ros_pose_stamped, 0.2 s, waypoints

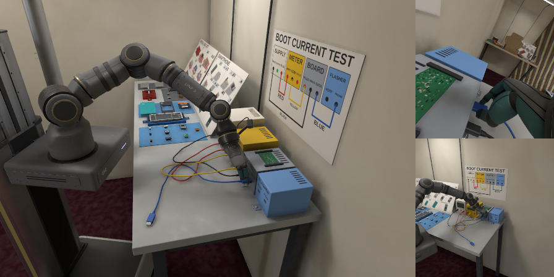R 619 -33 52, 34 3 -94, 16 -99 3, 3, tips 9 28 103, 13 50 106, 6 38 52. Base. Camera 566 -667 541, -9 87 -49, 99 11 2
pose: {position: {x: 0.6190, y: -0.0331, z: 0.0515}, orientation: {x: -0.982, y: -0.080, z: -0.173, w: 0.001}}
gripper: {position: 0.0032}
thumb: {thumb_x: 0.0093, thumb_y: 0.0285, thumb_z: 0.1030}
index: {index_x: 0.0131, index_y: 0.0505, index_z: 0.1055}
middle: {middle_x: 0.0056, middle_y: 0.0381, middle_z: 0.0524}
base: {forward: 0.0000, left: 0.0000, turn_left: 0.000}

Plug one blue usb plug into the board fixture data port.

pose: {position: {x: 0.6277, y: -0.0276, z: 0.0504}, orientation: {x: -0.982, y: -0.067, z: -0.179, w: 0.000}}
gripper: {position: 0.0000}
thumb: {thumb_x: 0.0209, thumb_y: 0.0623, thumb_z: 0.0841}
index: {index_x: 0.0211, index_y: 0.0150, index_z: 0.0825}
middle: {middle_x: 0.0055, middle_y: 0.0377, middle_z: 0.0527}
base: {forward: 0.0001, left: 0.0000, turn_left: 0.000}
